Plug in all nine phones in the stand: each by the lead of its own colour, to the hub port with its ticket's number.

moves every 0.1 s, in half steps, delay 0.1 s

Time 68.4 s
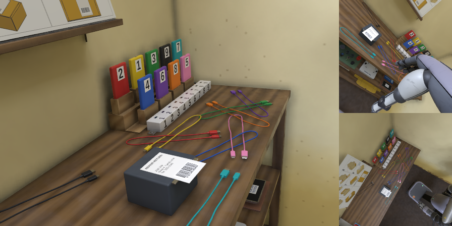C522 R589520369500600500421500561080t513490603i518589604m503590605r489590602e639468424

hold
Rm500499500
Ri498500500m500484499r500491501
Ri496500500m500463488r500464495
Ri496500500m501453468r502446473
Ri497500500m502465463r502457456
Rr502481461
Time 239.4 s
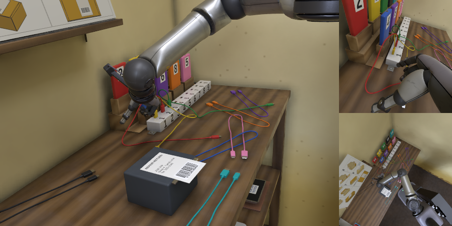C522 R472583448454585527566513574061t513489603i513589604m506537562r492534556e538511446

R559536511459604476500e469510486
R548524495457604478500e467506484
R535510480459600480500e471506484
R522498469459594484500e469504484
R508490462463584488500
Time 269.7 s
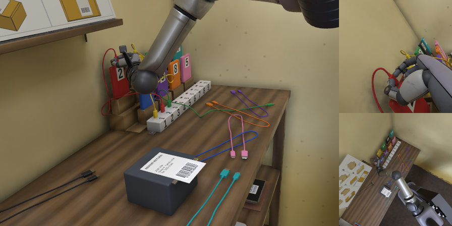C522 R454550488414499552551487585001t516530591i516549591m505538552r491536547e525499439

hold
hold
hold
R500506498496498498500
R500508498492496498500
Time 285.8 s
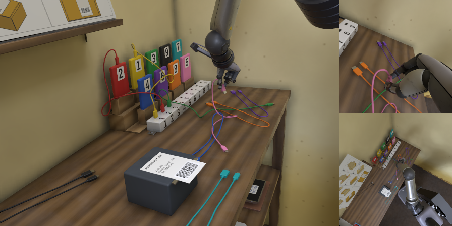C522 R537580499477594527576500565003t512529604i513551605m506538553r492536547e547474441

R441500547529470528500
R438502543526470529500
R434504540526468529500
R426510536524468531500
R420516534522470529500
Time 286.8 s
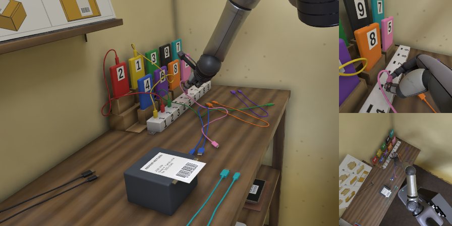C522 R508587519439571535550500587003t512529604i513551605m506538553r492536547e554496449

hold
R494500500500500500500t503515495i503485495
R500498498t503509497i502490497r500501499
Rt502507498i501492498
hold
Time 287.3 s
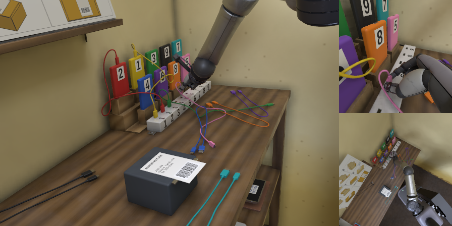C522 R505588521438570535550500587004t513528604i514552606m506538553r492536547e550501449

hold
Rr500500501
hold
hold
hold
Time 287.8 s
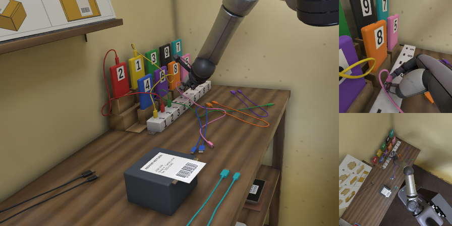C522 R505588521438570535550500587004t513528604i513552606m506538553r492537547e550501449

hold
hold
hold
hold
R498500496504502502500
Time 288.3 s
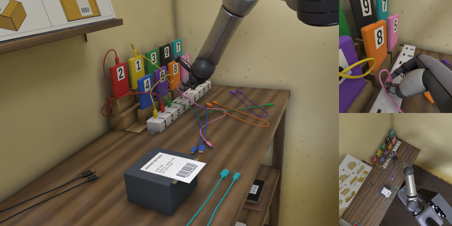C522 R505588521438570535550500587004t513528604i513552606m506538553r492537547e551501449

R498504494506502502500
R498506494506502502500
Ri502490497
R500504496
R500504496
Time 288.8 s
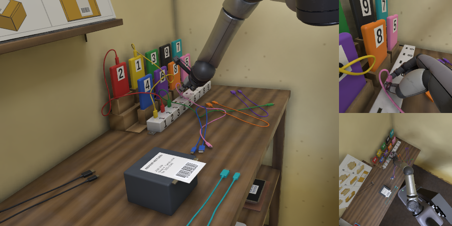C522 R504589521438569538551499586004t513528604i513552606m506538553r492537547e551502449

R500506496
R500506498
hold
Rt500510497i501489496
Rt500512496i502487495
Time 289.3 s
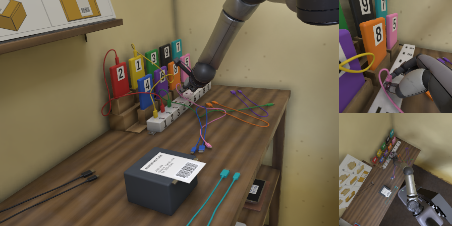C522 R505590521438568538551498586004t514528604i514552606m506538553r492537547e551504449

Rt500514495i502486495
Rt500516494i502484494
Rt500518494i502483494
Rt501519493i503482493
hold
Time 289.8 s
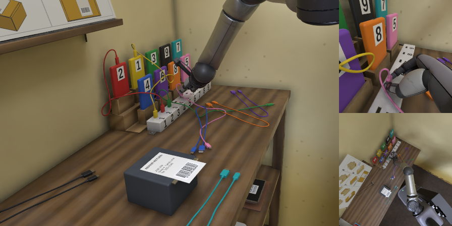C522 R505590521438568538551498586003t513528604i513551605m506538553r492537547e551504449

Rt500518493
hold
hold
hold
hold
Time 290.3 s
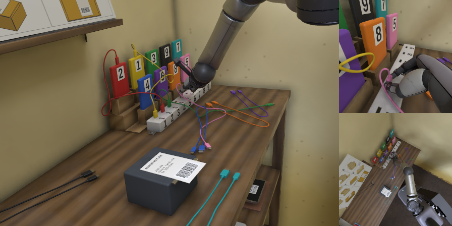C522 R505590521438568538551498586003t513529604i513551605m506538553r492537547e551504449

hold
hold
R498502496t501521491i504478490
R498504496502498498500t502530485i506470483
R496506498t503531484i506469482
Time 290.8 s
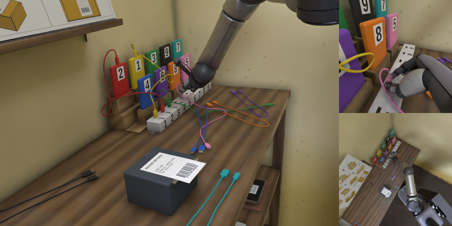C522 R505591521438568538551498586003t513529604i514551605m506538553r492537547e551504449

R496508498502496496500
R496510498502498496500
R496512496
R496512496502500498500
hold
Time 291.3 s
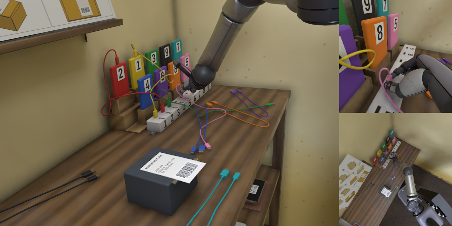C522 R504591521438569539550496587002t514529604i514551605m506538553r492537547e550505449

hold
hold
hold
R494512498498498498500
R494514498
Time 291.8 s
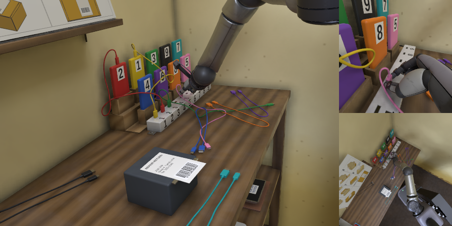C522 R505592521439568539550495587002t514529604i514551605m506538553r492537547e550506449

R494516498
R494516500492500498500
R496510500488500497500
R496504498490500495500
R496506498496500492500
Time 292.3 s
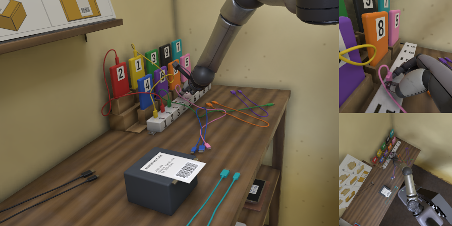C522 R504593521439571537549497587002t514529604i514551605m506538553r492537547e549506449

R496508494508500492500
R496508492518500497500
R497510490518498505500
R498510492512498509500
R500508496498498508500
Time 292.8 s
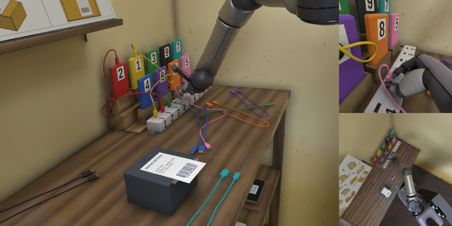C522 R504594521440569542549490587002t515529604i514551605m506538553r492537547e547507448

R498506500488500501500
R496504500
hold
R496502498496500500500
hold
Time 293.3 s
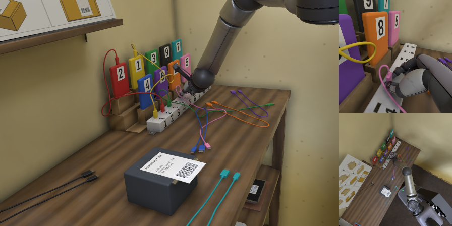C522 R504594521439569539549494587002t514529604i514551605m506538553r492537547e548507449

hold
hold
R498506496
R498506496500500500500
R498508496502500500500
R498510496
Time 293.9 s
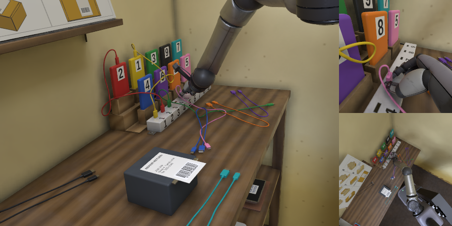C522 R504594521439569539549495587002t514529604i514551605m506538553r492537547e548507449

hold
R496508496
R496508496500500500500
hold
hold
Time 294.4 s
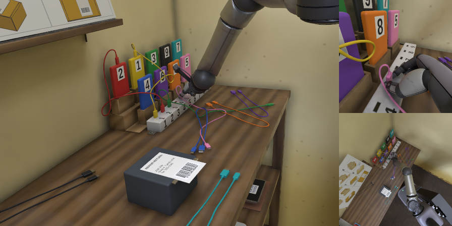C522 R504594521439568540550494587002t515529604i514551605m506538553r492537547e548508449

hold
R498502498t501517494i503483494
R498498498t499500500i500499500
R498496498t500498500i499501500
R500496498t499498500i498502500
R510494493t500497499i499503499
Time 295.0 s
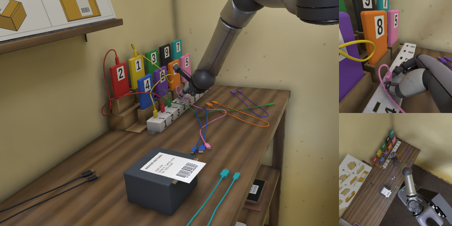C522 R504594521439569540550494587005t515527604i514553606m506538553r492537547e548508449

R523490485t500501500i500500499
R536480472t500498500i500502500
R544468460t499497500i500501500m500499504r500498503
R561458447t498497500i499501500m500498506r500499504
R578450436m500498506r500499504
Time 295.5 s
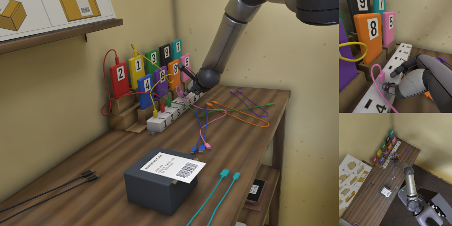C522 R509592517439569539550494587009t515525604i514555605m506537553r492536548e552503449

R596450429m499500505r500499504e561422491
R606450428m500500502r500499504e539416484
R608444434m500500502r500499503e511410477
R593436447m500500502e486410471
R545436474e455426472
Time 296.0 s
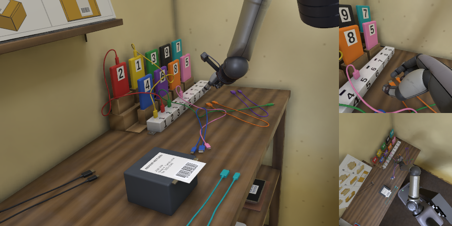C522 R528582505439569540549494587010t513523604i513555605m506536560r492534554e562487447

R496446500r500500501e443448475
R473466511m500501501e453474485
R477484509
hold
hold
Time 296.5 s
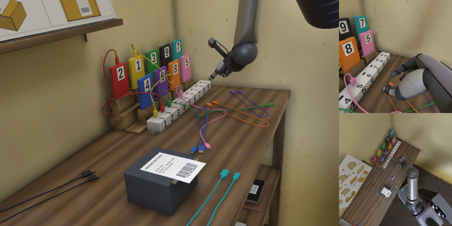C522 R531573503439569539550494587010t513523604i513555605m505536562r492534556e554476443

hold
hold
R498498498 B499500496
B495500484
B489500467
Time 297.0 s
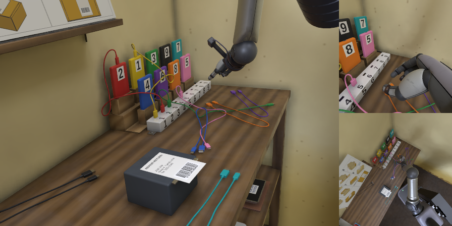C522 R531573503439569540550494587010t513523604i513555605m506536563r492534556e554476443

B483501451
B479502439
B477502431
B476502429
B477502432
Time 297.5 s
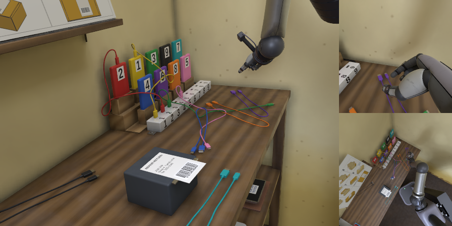C522 R564573519447569550564494576010t513523604i513555605m506536563r492534556e576476455

B480501440
B484501452
B490500468
B495500485
hold
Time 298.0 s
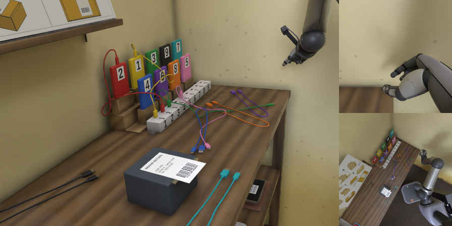C522 R603573528457569559578494563010t513523604i513555605m506536563r492534556e602476464

hold
hold
hold
hold
hold
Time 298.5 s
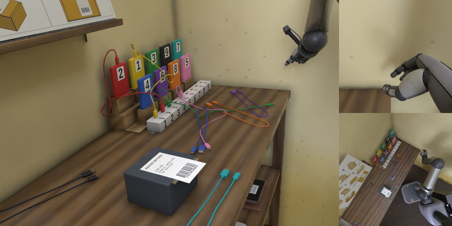C522 R604573528458569559578494562010t513523604i513555605m506536563r492534556e603476464

hold
R472500492494486496500
R449502487489472489500
R429504480485462485500
R427506478483458483500
R431506476485456481500
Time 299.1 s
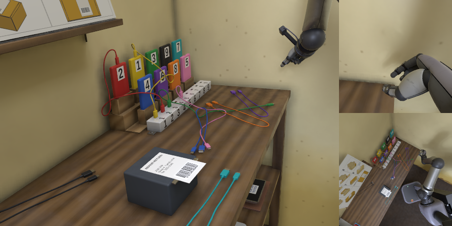C522 R598574527455573551570494571010t513523604i513555605m506536563r492534556e601474464

R435506476485456481500
R441504475487456481500
R443504475487456479500
R449502475489456477500
R453504475489456477500
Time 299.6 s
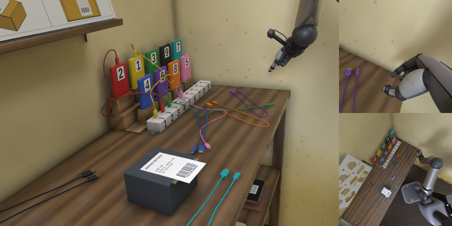C522 R585575522453584528545495589010t513523604i513555605m506536563r492534556e597472463

R457504476491456477500
R461504476493456478500
R465502476495456478500
R467504478495456476500
R471504480497456476500
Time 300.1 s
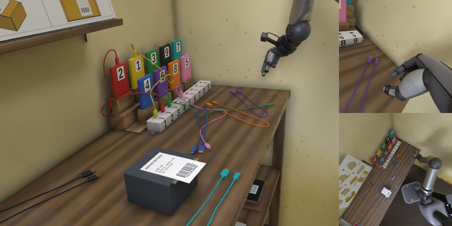C522 R576577517462592509514496599010t513523604i513555605m506536563r492534556e594470462

R473504481499458476500
R475504483501458476500
R477504485501458476500
R479504487503456476500e480500501
R479504489505456476500
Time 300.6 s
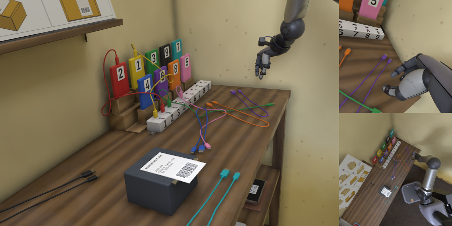C522 R571578513477597500483497599010t513523604i513555605m506536563r492534556e591469462

R480504491507456476500
R480506491507458476500
R482506495509458478500
R482506497511458479500
R480504499513456481500
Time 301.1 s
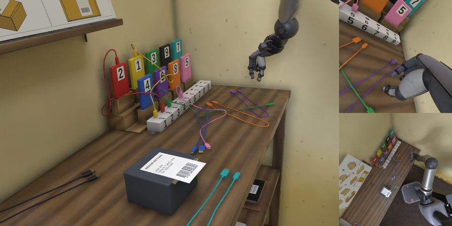C522 R568579511493600499456498590010t513523604i513555605m506536563r492534556e587469462

R478504501513456481500
R478504503515456481500
R476506503515458481500
R476506505517458483500
R474506507519458483500
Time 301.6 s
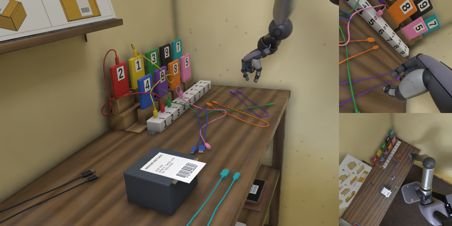C522 R564581512507599509428498570010t513523604i513555605m506536563r492534556e583470463

R472506506519458485500
R470508506521458485500
R468508506521456489500
R466508506523456489500
R462508506523456491500e474522507
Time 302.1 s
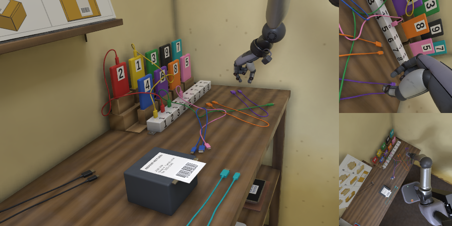C522 R559583515513596526411499545010t513523604i513555605m506536563r492534556e578473464

R460508506523458491500
R456510506522458493500
R454510504524458495500
R452512503524458497500
R450512499524458497500
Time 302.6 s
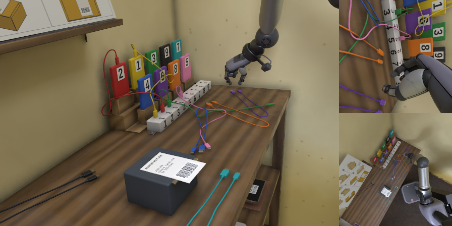C522 R550585517507590544401500516010t513523604i513555605m506536563r492534556e574477465

R448512497524458499500
R444514495524456501500
R442516493526456503500
R440522491524456503500
R443530487524460505500
